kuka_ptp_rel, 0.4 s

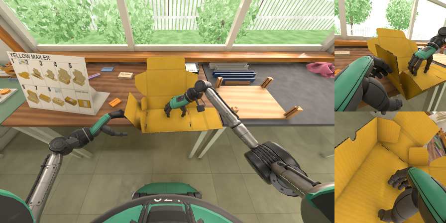R joints 39 19 -33 84 64 -81 -58, 495 -50 797, 1 1 -100, 4 100 1, 62, tips 15 8 124, 22 85 126, 4 85 125, -13 86 122, -27 89 109. L joints -21 20 15 120 92 -51 -23, 393 184 863, 17 -79 -59, -92 9 -39, 62, tips 15 -8 124, 21 -84 125, 4 -86 125, -12 -86 122, -27 -88 109. Torso joints 254. Base. Head 0 45. Camera 126 0 1300, 62 -1 -79, -1 -100 0

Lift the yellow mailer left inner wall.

R: PTP_REL {A1 -0.03, A2 0.02, A3 -0.01, A4 0.11, A5 -0.03, A6 -0.01, A7 0.07}
R: GRIP(60.9)
R: SET_thumb({thumb_x -0.7, thumb_y -1.1, thumb_z 0.2})
R: SET_middle({middle_x 0.6, middle_y 1.2, middle_z 0.6})
L: PTP_REL {A1 8.37, A2 0.58, A3 -7.77, A4 -3.50, A5 -0.72, A6 -1.78, A7 -9.02}
L: GRIP(63.2)
L: SET_index({index_x 1.0, index_y 0.1, index_z 0.9})
